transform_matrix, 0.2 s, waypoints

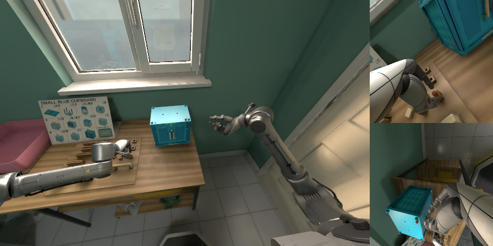R 614 -213 255, 56 83 -4, -2 -3 -100, 7, tips 16 33 134, 17 68 136, 7 47 80, -11 43 71. L 596 274 55, 4 0 -100, -100 7 -4, 12, tips 15 -31 134, 16 -71 136, 7 -47 81, -11 -44 72. Base. Head -7 42. Camera 138 -10 695, 73 -9 -68, -12 -99 0
right matrix: 0.828 -0.020 0.560 0.614 -0.561 -0.030 0.828 -0.213 0.000 -0.999 -0.036 0.255; gripper: 0.007; thumb: 0.016 0.033 0.134; index: 0.017 0.068 0.136; middle: 0.007 0.047 0.080; ring: -0.011 0.043 0.071
left matrix: -0.074 -0.996 0.045 0.596 -0.997 0.074 -0.002 0.274 -0.001 -0.045 -0.999 0.055; gripper: 0.012; thumb: 0.015 -0.031 0.134; index: 0.016 -0.071 0.136; middle: 0.007 -0.047 0.081; ring: -0.011 -0.044 0.072
base: 0.000 0.000 0.000
head: -0.118 0.738

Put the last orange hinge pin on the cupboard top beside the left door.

right matrix: 0.828 -0.020 0.560 0.614 -0.561 -0.029 0.828 -0.214 0.000 -0.999 -0.035 0.256; gripper: 0.008
left matrix: -0.074 -0.996 0.044 0.597 -0.997 0.074 -0.002 0.274 -0.001 -0.044 -0.999 0.050; gripper: 0.005; thumb: 0.016 -0.035 0.134; index: 0.017 -0.066 0.136; middle: 0.007 -0.047 0.080
